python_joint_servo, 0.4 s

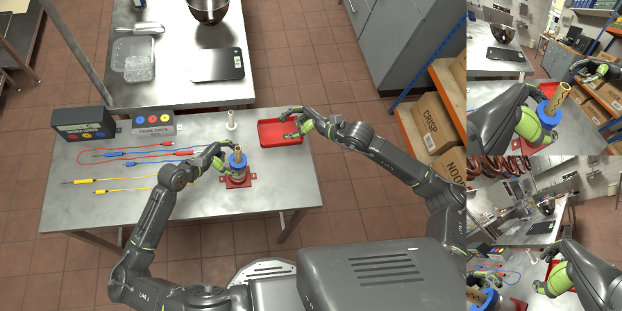R joints 53 42 -55 105 -122 40 -105, 544 -33 185, 1 83 -56, 100 -1 1, 45, tips 15 17 124, 24 77 126, 6 77 125, -10 40 66, -22 39 59. L joints 20 46 -20 113 79 -53 39, 463 131 140, -12 -80 -59, -99 14 1, 68, tips 15 -6 124, 23 -88 125, 6 -88 126, -10 -40 66, -22 -40 60. Torso joints 453. Base. Camera 66 168 995, 44 -3 -90, -10 -99 -1
right.servo_j([0.920, 0.726, -0.962, 1.836, -2.129, 0.706, -1.830])
right.gripper.move(0.045)
right.move_thumb(0.015, 0.017, 0.124)
right.move_index(0.024, 0.077, 0.126)
right.move_middle(0.006, 0.077, 0.125)
right.move_ring(-0.010, 0.040, 0.066)
right.move_little(-0.022, 0.039, 0.059)
left.servo_j([0.351, 0.796, -0.342, 1.964, 1.377, -0.933, 0.677])
left.gripper.move(0.068)
left.move_thumb(0.015, -0.006, 0.124)
left.move_index(0.023, -0.088, 0.125)
left.move_middle(0.006, -0.088, 0.126)
left.move_ring(-0.010, -0.040, 0.066)
left.move_little(-0.022, -0.040, 0.060)
torso.move(0.453)
base.move(0.000, 0.000, 0.000)

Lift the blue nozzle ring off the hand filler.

right.servo_j([0.919, 0.727, -0.962, 1.838, -2.128, 0.706, -1.829])
right.move_little(-0.021, 0.040, 0.059)
left.servo_j([0.749, 0.591, -0.499, 1.373, 1.839, -1.504, -0.048])
left.gripper.move(0.067)
